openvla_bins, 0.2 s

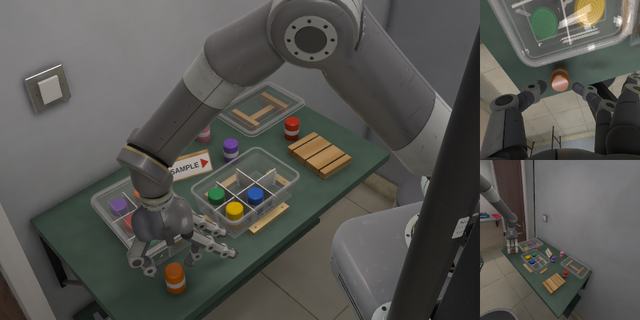R -137 209 1043, 7 78 63, 93 -27 24, 48, tips 0 -37 176, 30 121 160, 0 34 178, -30 119 162. Base. Camera 930, -2 -74 -67

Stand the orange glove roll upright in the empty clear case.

128 132 132 128 128 128 66 128 130 128 128 128 128 128 125 128 128 128 128 128 128 128
